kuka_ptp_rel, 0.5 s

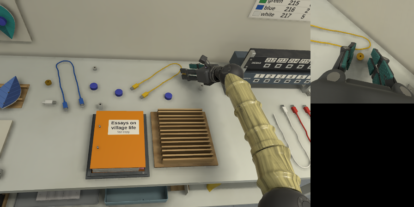R joints 74 11 97 52 116 43 -54, 1003 173 846, 21 77 -60, 96 -27 0, 45. Torso joints 639. Camera 306 -67 1522, 53 29 -80, 60 -79 11

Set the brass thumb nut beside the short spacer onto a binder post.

PTP_REL {A1 -0.63, A2 -2.43, A3 0.26, A4 -3.24, A5 0.11, A6 -0.23, A7 -1.04}
GRIP(41.8)
